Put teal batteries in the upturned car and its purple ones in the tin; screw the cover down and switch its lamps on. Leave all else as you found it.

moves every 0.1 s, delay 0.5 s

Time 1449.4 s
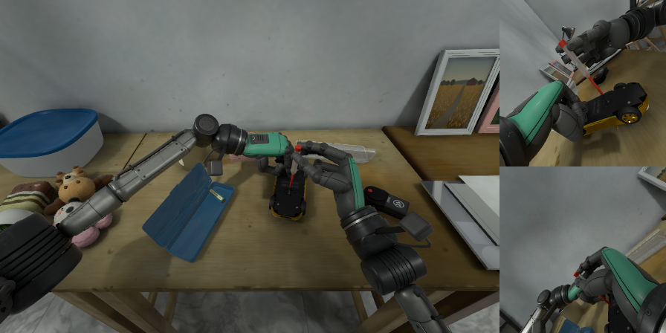C542 R522563330416487553555476580005t518539624i522561627m504557625r489543556l478542551e576602210 L522592345548588502412548500000t521456581i517449625m506457574r490460566l477461560e424568285 E505525

R491499510491500491500
R493500509492500492500
hold
R499501501499502499500
R500501500500505500500
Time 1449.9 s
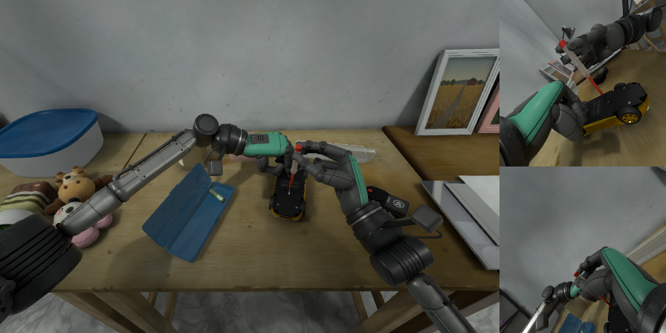C542 R522563330411488545546476585005t518539624i522561627m504557625r489543556l478542551e586598215 L522591345548588502412548500000t521456581i517450625m506457574r490460566l477461560e423568284 E505525

R502502498503505503500
R505503496505502505500
R505502497
R503502499501500502500
hold
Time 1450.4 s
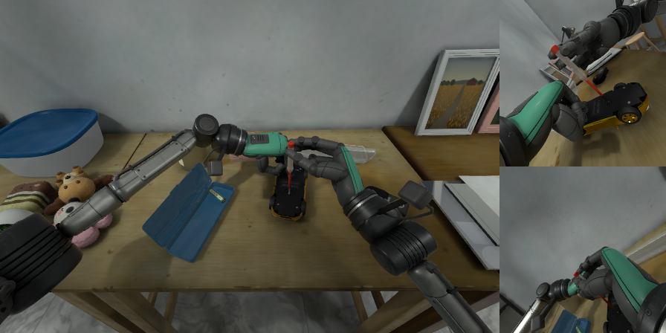C542 R519563333412499547546479586005t518539624i522561627m504557625r489543556l478542551e589596219 L522592345548588502412548500000t521456581i517449625m506457574r490460566l477461560e424568284 E505525

hold
R501501501
hold
hold
hold
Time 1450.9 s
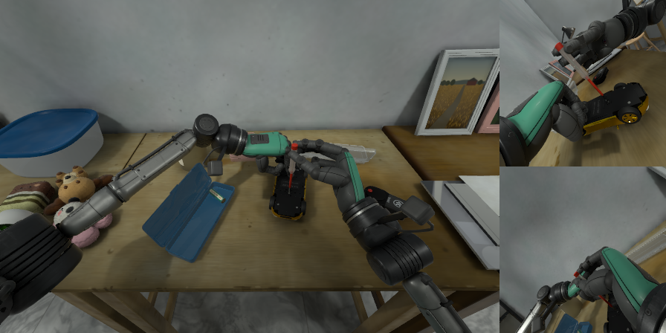C542 R520563331413493549549477584005t518539624i522561627m504557625r489543556l478542551e583599215 L522591345548588502412548500000t521456581i517450625m506457574r490460566l477461560e423568284 E505525

R500502501
hold
R500503501
R500504502
hold
R500505502
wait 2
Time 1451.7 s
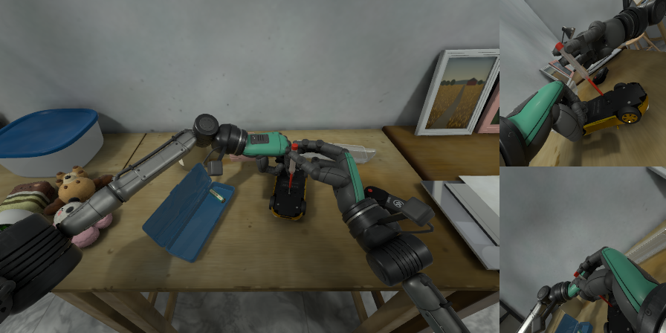C542 R520563331413493549549477584005t518539624i522561627m504557625r489543556l478542551e583599215 L522592345548588502412548500000t521456581i517449625m506457574r490460566l477461560e424568284 E505525

R500505502
R500506502
R500506501500502500500
R500506501500504500500
R499505500499507500500
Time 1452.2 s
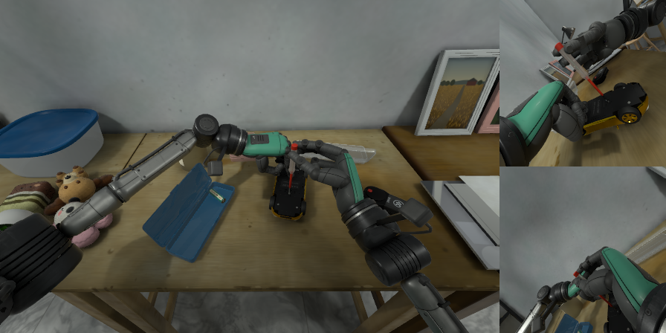C542 R520564331413492549549477584005t518539624i522562627m504557625r489543556l478542551e583600215 L522592345548588502412548500000t521456581i517449625m506457574r490460566l477461560e424568285 E505525

R499505500499509500500
R499505500499510500500
R500505500500510500500
R500505501499509500500 Li500498500
R501505501499507500500
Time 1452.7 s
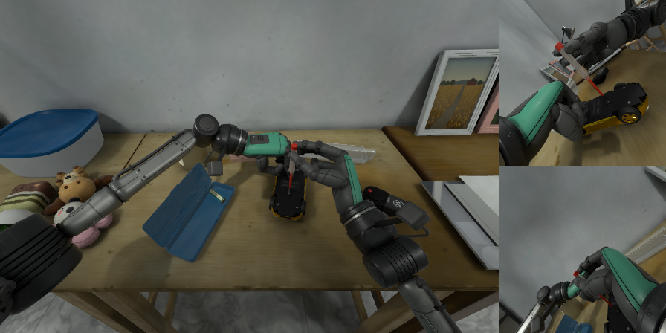C542 R520564331414492551551476582005t519540624i522562627m504557625r489543556l478542551e580601213 L522592345548588502412548500000t521456581i517449625m506457574r490460566l477461560e424568285 E505525

hold
R501504502499502500500
R500504502
hold
hold
